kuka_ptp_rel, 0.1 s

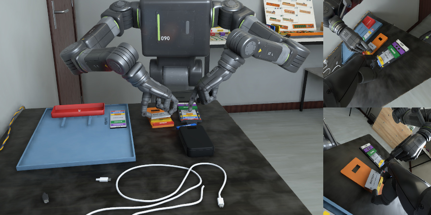R joints 75 24 -62 78 96 -82 -61, 522 -43 767, 0 0 -100, -31 95 0, 33, tips 14 19 111, 17 88 111, 7 45 62, -10 43 56, -22 41 51. L joints 71 38 -56 98 85 -81 -34, 502 120 789, 0 11 -99, -10 99 11, 0, tips 33 -77 94, 29 -110 121, 6 -41 64, -10 -37 59, -22 -37 55. Torso joints 169. Base. Camera 1502 31 1161, -94 -6 -35, -6 100 -1

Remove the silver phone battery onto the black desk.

R: GRIP(17.9)
